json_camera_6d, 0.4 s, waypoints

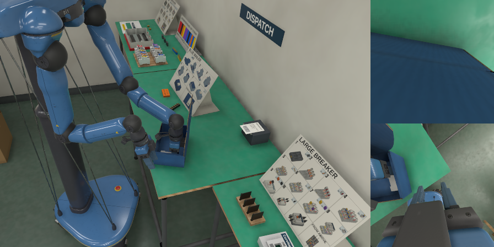R -145 172 1280, 30 77 57, -13 62 -77, 44. L -51 165 1482, -4 78 63, -13 62 -78, 47. Base. Camera 1076, 4 -78 -63
{"right": {"position": [-0.145, 0.172, 1.280], "rotation": [0.945, -0.163, -0.285, -0.126, 0.621, -0.774], "gripper": 0.044}, "left": {"position": [-0.051, 0.165, 1.482], "rotation": [0.991, 0.112, -0.076, -0.130, 0.618, -0.775], "gripper": 0.047}, "base": [0.000, 0.000, 0.000]}

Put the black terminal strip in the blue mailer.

{"right": {"position": [-0.145, 0.172, 1.280], "rotation": [0.945, -0.163, -0.285, -0.126, 0.621, -0.774], "gripper": 0.044}, "left": {"position": [-0.053, 0.156, 1.474], "rotation": [0.991, 0.113, -0.077, -0.130, 0.618, -0.775], "gripper": 0.055}, "base": [0.000, 0.000, 0.000]}
